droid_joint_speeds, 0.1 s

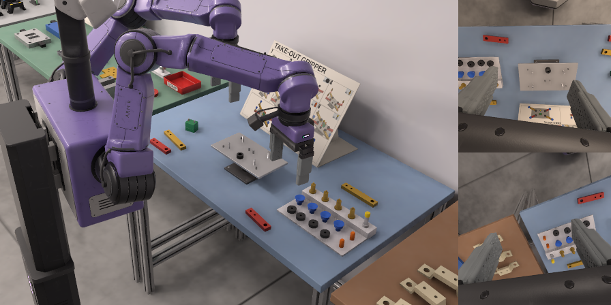R joints 170 -16 -42 103 48 -96 -15, 390 -412 1197, 0 0 -100, 0 100 0, 94. L joints 136 6 78 75 96 119 -153, 422 -52 1216, 0 0 -100, 0 100 0, 94. Torso joints 745. Base. Camera -239 -1256 1938, 41 72 -56, 88 -48 1

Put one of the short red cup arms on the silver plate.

[-0.02, 0.03, -0.02, -0.02, -0.01, 0.01, -0.02, 0.00, 0.00, -0.03, 0.00, -0.03, 0.00, 0.01, -0.01, 0.00, 0.000, 0.143, 0.003, 0.45]
